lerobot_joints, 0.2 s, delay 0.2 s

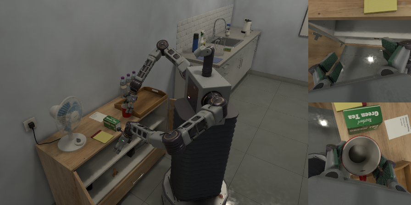R joints -44 122 21 119 79 -37 42, 555 -314 936, 39 10 -92, 28 -96 2, 77. L joints 78 34 -101 96 53 -52 51, 640 44 850, 45 -22 -87, -42 -91 1, 112. Torso joints 374. Camera 596 1274 1940, -15 -85 -51, -99 17 0
{"right_j1.pos": -43.8, "right_j2.pos": 122.1, "right_j3.pos": 21.4, "right_j4.pos": 119.3, "right_j5.pos": 78.6, "right_j6.pos": -37.1, "right_j7.pos": 42.5, "right_grip.pos": 69, "left_j1.pos": 77.6, "left_j2.pos": 33.8, "left_j3.pos": -101.1, "left_j4.pos": 95.8, "left_j5.pos": 53.3, "left_j6.pos": -51.6, "left_j7.pos": 51.3, "left_grip.pos": 100, "t1.pos": 373.7}

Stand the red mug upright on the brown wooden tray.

{"right_j1.pos": -27.2, "right_j2.pos": 108.4, "right_j3.pos": 8.9, "right_j4.pos": 126.4, "right_j5.pos": 71.8, "right_j6.pos": -47.8, "right_j7.pos": 49.2, "right_grip.pos": 60, "left_j1.pos": 77.6, "left_j2.pos": 33.7, "left_j3.pos": -101.1, "left_j4.pos": 95.7, "left_j5.pos": 53.4, "left_j6.pos": -51.6, "left_j7.pos": 51.2, "left_grip.pos": 100, "t1.pos": 373.6}
